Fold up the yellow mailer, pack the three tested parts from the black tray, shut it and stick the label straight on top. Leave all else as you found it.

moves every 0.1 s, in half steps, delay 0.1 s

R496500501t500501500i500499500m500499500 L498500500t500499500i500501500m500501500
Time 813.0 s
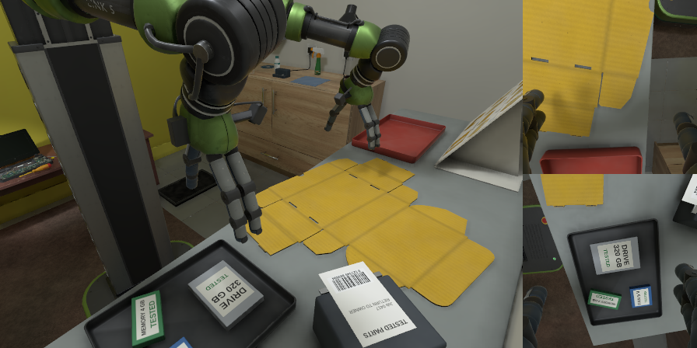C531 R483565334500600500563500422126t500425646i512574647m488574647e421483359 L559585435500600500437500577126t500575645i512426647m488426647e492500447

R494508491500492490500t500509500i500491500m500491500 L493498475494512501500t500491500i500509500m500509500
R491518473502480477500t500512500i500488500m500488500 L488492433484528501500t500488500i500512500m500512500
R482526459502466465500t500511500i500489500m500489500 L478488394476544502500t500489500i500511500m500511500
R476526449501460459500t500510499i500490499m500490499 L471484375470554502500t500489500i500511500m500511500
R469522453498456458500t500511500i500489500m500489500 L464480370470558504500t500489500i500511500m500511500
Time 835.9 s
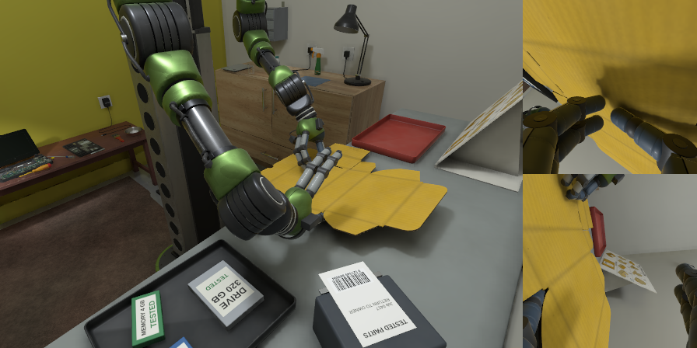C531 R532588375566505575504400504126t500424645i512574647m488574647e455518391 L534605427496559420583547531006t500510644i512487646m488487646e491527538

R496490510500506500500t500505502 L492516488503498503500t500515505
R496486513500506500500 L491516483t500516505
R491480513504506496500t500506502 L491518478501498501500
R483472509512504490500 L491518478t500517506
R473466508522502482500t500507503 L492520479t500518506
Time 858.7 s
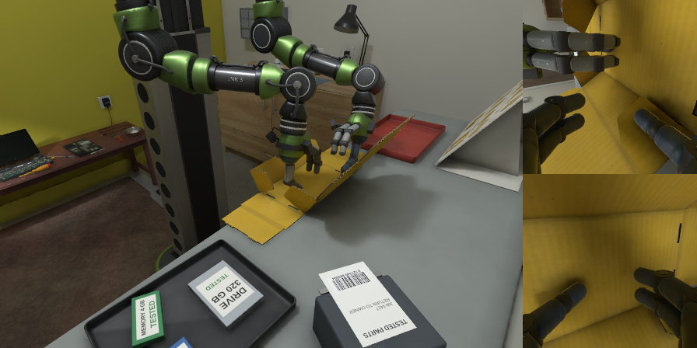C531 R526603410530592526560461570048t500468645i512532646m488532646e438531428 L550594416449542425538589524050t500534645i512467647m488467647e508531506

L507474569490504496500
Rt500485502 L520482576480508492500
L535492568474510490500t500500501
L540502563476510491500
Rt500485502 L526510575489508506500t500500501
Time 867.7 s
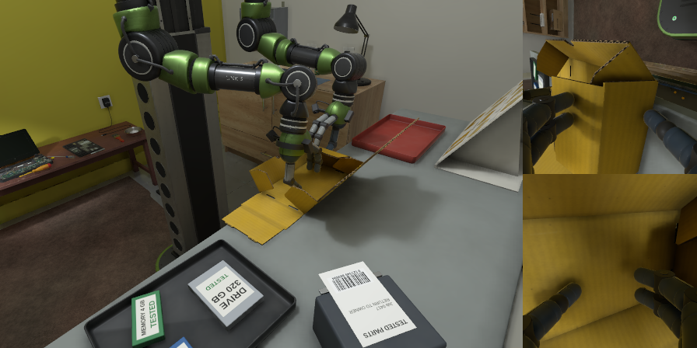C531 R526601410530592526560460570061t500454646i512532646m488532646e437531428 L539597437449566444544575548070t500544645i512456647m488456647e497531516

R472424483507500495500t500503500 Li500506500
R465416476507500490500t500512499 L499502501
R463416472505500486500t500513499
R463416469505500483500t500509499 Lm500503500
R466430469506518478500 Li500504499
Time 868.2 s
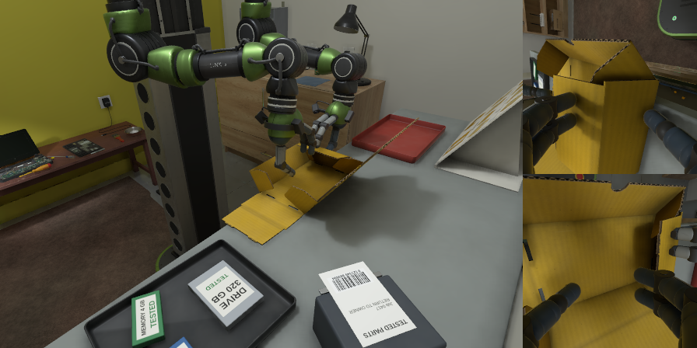C531 R520584405537588530557453568052t500463645i512532646m488532646e429531430 L539597437449566444544575549068t500544645i512458647m488459646e497531516

R468456470513550474500
R468478473519582471500t500501500 Lm500502500
R468492476524602471500
R469494477526610472500 Li500502500
R472496477529612475500 Lm500501501
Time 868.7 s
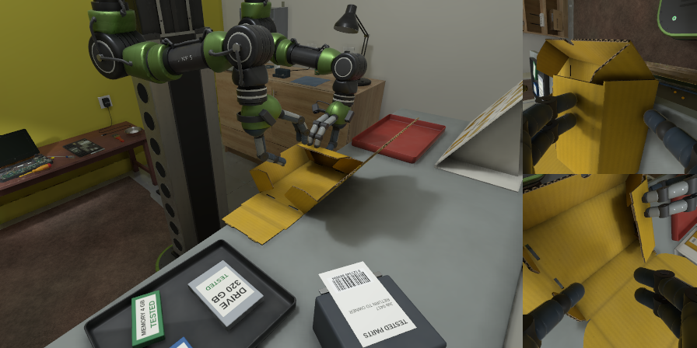C531 R515578399564576512571435527050t500465645i512532646m488532646e415530437 L539597437449566444544575549068t500544645i512459646m488459646e497531516

R474496478532612477500
R475496477535612480500 Li500501500
R475496477536612481500 Lm500501500
R475496477539612484500 Lm500501500
R475496477540612486500
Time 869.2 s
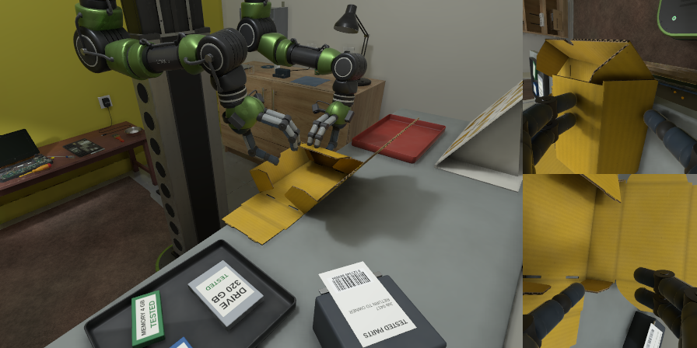C531 R510576394569567473554428457050t500465645i512532646m488532646e405528443 L540597437449566444544575549068t500544645i512458646m488458647e497531516

R476496478543610488500 Li500500501m500501500
R478498477545608490500 L497504500500500500500
R479498478549608491500 Lm500501500
R479498475551606492500 Lm500501500
R479498475553606492500 L499502501m500501500
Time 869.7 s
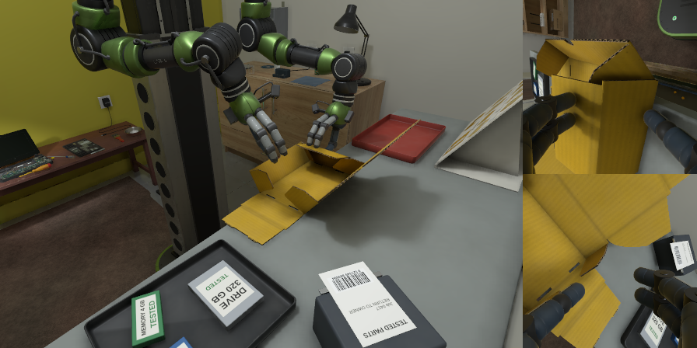C531 R506575389547574452503444417050t500465645i512532646m488532646e404528443 L539597437449566444544575549069t500544645i512458647m488458647e497531516

R479498473555604493500 Li500500499m500500499
R480498471559604495500
R478498471562602494500
R479500470565600494500 Li500501500
R478502471566596496500 Lm500501500
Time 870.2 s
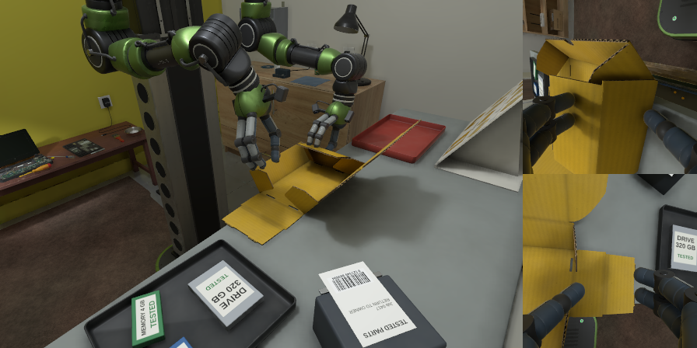C531 R500575383516593465434484427050t500465645i512532646m488532646e412529442 L540597437449566444544575549070t500544645i512457646m488457646e497531516

R479506470568594494500 Lm500501501
R479510473571594494500 Li500501501
R480518474573592494500
R485526481576590494500
R491532486579588491500
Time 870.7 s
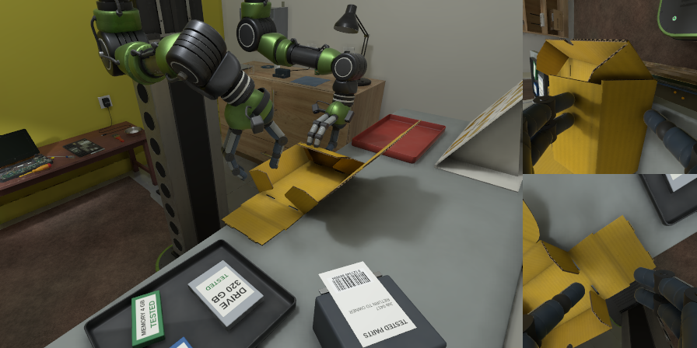C531 R496577378511599508402512483050t500465645i512532646m488532646e421531439 L540597437449566444544575549070t500544645i512456647m488456647e497531516

R494534495580586489500 Li500502500
R499536499582584488500 Lm500502500
R499538501583582487500
R500538503584578482500
R500532503570564486500
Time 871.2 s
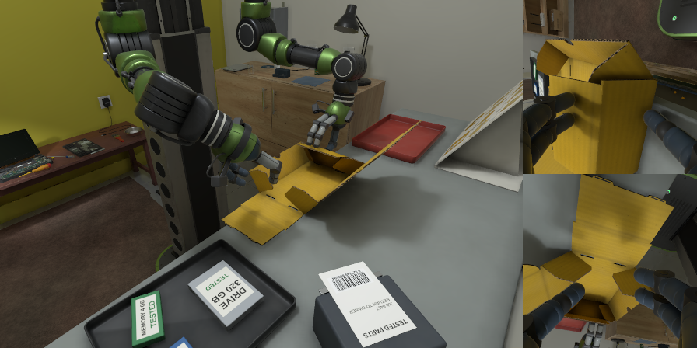C531 R497584378537579549413511548050t500465645i512532646m488532646e424531437 L539597437449566444544575549070t500544645i512457647m488456647e497531516

R500520503545540490500 Li500502500m500502500
hold
R499504501504506498500
hold
hold
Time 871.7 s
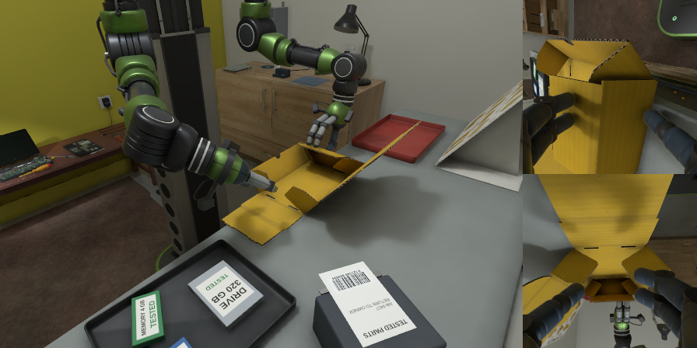C531 R497586379550566555424504565050t500465645i512532646m488532646e424531437 L539597437449566444544575549070t500544645i512457647m488457647e497531516

Ri500501500m500501500 Lm500503500
Rt500490502i500511502m500511502
Rt500469500i500532500m500532500 Li500503500
Rt500449492i500552492m500552492
Rt500445481i500551485m500551485
Rt500462482i500541481m500541481
